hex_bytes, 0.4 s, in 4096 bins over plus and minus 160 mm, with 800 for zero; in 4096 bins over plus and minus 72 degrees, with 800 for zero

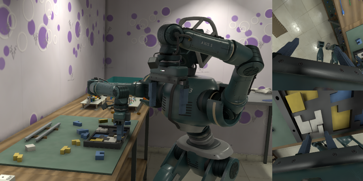R -60 448 1356, 0 100 0, 14 0 99, 40. L 97 193 878, 0 100 0, -66 0 75, 110. Base. Camera 499, 1 17 99, 100 -3 0

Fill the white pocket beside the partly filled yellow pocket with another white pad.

7F57E985A800800800A72800800800800800800000800800800
